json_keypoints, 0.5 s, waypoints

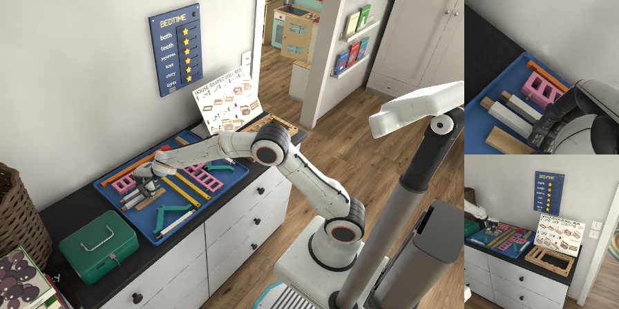R 783 259 45, 1 -1 -100, 100 -2 1, 4, tips 21 54 176, 34 79 178, 9 79 178, -14 57 93, -30 56 84. Base. Camera -69 717 1086, 48 -57 -67, -75 -66 2
{"arm": {"points": [782.2, 259.9, 165.0, 771.3, 259.5, 44.9, 795.4, 259.2, 45.1], "thumb": [21.1, 53.9, 176.1], "index": [33.8, 79.2, 177.6], "middle": [9.2, 79.3, 177.8], "ring": [-13.8, 56.6, 93.1], "little": [-30.2, 55.7, 84.3]}, "base": [0.0, 0.0, 0.000]}

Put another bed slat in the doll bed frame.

{"arm": {"points": [782.2, 260.4, 157.0, 771.2, 259.9, 36.9, 795.5, 259.6, 37.1], "thumb": [21.3, 53.6, 176.2], "index": [34.3, 79.7, 178.2], "middle": [9.1, 79.4, 177.7], "ring": [-13.8, 57.2, 94.1], "little": [-30.0, 55.8, 84.3]}, "base": [-0.1, 0.2, 0.000]}
